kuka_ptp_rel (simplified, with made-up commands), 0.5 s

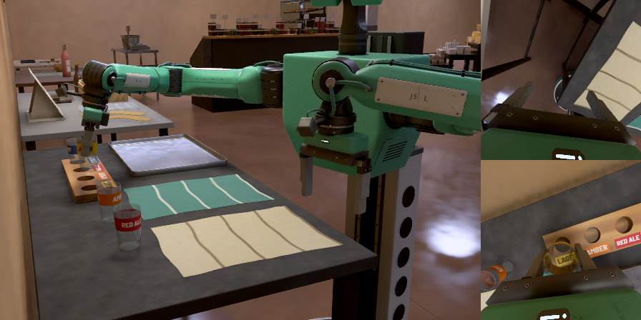R joints 86 73 -78 103 -102 89 -127, 588 -490 997, 25 -10 -96, -41 -91 -1, 57. L joints 100 63 -86 125 101 -98 63, 456 280 1031, 0 0 -100, 0 -100 0, 110. Torso joints 590. Base. Camera 1111 812 1330, -62 -74 -27, -77 64 -1

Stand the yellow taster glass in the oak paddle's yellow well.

R: PTP_REL {A1 -4.11, A2 0.29, A3 -1.48, A4 0.01, A5 -2.29, A6 -5.05, A7 0.62}
R: GRIP(51.0)
